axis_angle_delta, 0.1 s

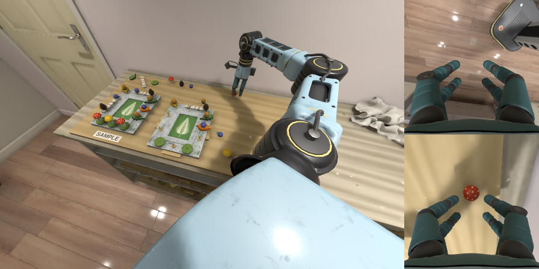R 382 -638 913, 0 0 -100, 35 -94 0, 42, tips 18 -29 131, 19 29 131, -19 29 131, -19 -29 131. L 311 400 971, 0 0 -100, -78 -63 0, 39, tips 19 27 131, 19 -28 131, -19 -28 131, -19 28 131. Base. Head -47 53. Camera 102 -55 1343, 41 -44 -80, -73 -68 0

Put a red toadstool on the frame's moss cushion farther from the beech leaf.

right position: 0.1 0.1 -3.3; gripper: 4.3; thumb: 0.0 0.0 0.0; index: 0.0 0.0 0.0; middle: 0.0 -0.1 0.1; ring: 0.0 0.0 0.0
left position: 0.0 0.0 0.0; rotation: -0.19 0.98 0.01 0.1; gripper: 3.9; thumb: 0.0 0.0 0.0; index: 0.0 0.0 0.0; middle: 0.0 0.0 0.0; ring: 0.0 0.0 0.0
